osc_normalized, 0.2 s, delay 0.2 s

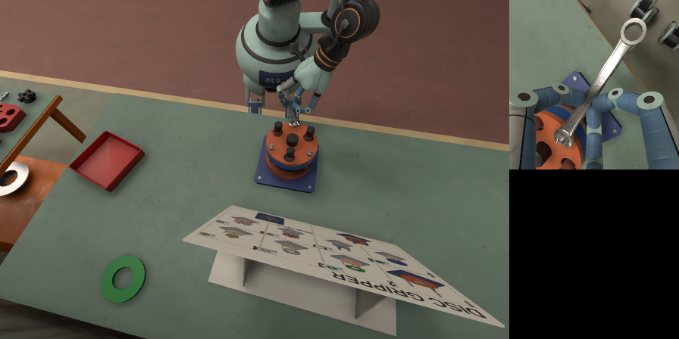R 337 15 105, 1 -40 -92, -9 91 -40, 6, tips 0 -19 134, 6 3 132, -6 4 131. Base. Camera 817 -82 614, -48 -1 -88, 1 100 -2

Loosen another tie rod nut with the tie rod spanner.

[0.011, -0.056, -0.005, 0.002, 0.002, 0.206, 1.00, 0.000, 0.000, 0.000, 0.000, 0.000, 0.000, 0.000, 0.000, 0.000, 0.000, 0.000, 0.000]
